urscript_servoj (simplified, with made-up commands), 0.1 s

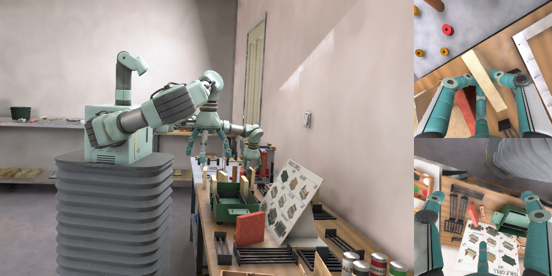R joints 109 37 -80 119 -110 125 132, 384 -139 311, 0 0 -100, 0 100 0, 142, tips 0 -82 147, 71 41 147, -71 41 147. L joints 85 56 -96 37 -128 97 -32, 508 682 90, -7 25 -97, 97 25 0, 14, tips 0 21 146, 6 -10 141, -7 -10 141. Torso joints 355. Base. Camera 570 -1323 517, -15 98 -12, 99 16 4
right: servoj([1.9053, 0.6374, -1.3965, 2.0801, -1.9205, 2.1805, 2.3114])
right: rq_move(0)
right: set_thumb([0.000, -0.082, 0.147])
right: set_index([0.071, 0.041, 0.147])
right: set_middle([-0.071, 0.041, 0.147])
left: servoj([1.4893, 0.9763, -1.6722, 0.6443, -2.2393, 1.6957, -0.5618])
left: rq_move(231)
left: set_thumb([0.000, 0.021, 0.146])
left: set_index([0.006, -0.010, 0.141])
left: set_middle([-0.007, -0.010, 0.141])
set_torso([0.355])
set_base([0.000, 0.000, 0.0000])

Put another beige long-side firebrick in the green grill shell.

right: servoj([1.9054, 0.6393, -1.3957, 2.0822, -1.9201, 2.1804, 2.3118])
left: servoj([1.5064, 0.9816, -1.6791, 0.6570, -2.2477, 1.7115, -0.5639])
left: rq_move(255)
left: set_thumb([0.000, -0.006, 0.131])
left: set_index([-0.005, 0.007, 0.131])
left: set_middle([0.005, 0.006, 0.131])
